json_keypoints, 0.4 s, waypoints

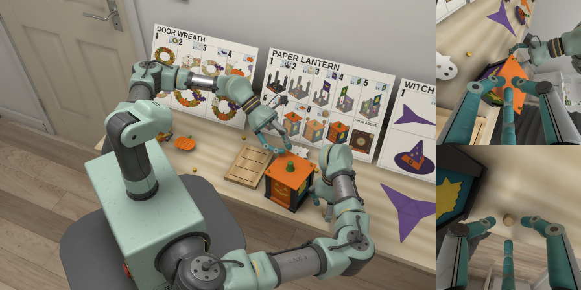R 534 -3 47, 1 3 -100, 43 -90 -3, 50, tips 0 -33 147, 29 17 147, -29 17 147. L 507 191 155, 25 -81 -53, 15 -51 85, 13, tips 0 15 146, 12 -7 147, -12 -7 146. Base. Camera -61 -661 1312, 25 62 -74, 89 -46 -8
{"right": {"points": [533.5, -6.4, 167.4, 518.9, 29.2, 48.4, 549.3, -34.3, 46.5], "thumb": [0.0, -33.4, 146.7], "index": [28.7, 16.6, 147.1], "middle": [-28.7, 16.6, 147.1]}, "left": {"points": [477.2, 288.8, 219.0, 509.7, 183.2, 169.3, 504.6, 199.8, 141.6], "thumb": [0.0, 14.7, 146.5], "index": [12.3, -7.0, 146.5], "middle": [-12.3, -7.1, 146.4]}, "base": [0.0, 0.0, 0.000]}

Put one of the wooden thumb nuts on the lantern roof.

{"right": {"points": [537.6, 1.6, 161.1, 522.6, 34.1, 41.2, 552.0, -30.2, 40.9], "thumb": [0.0, -33.6, 146.8], "index": [29.0, 16.8, 147.2], "middle": [-29.0, 16.8, 147.2]}, "left": {"points": [477.0, 288.0, 219.1, 509.5, 182.4, 169.5, 504.4, 199.1, 141.5], "index": [12.6, -7.2, 146.7], "middle": [-12.1, -7.1, 146.7]}, "base": [0.1, 0.0, 0.000]}
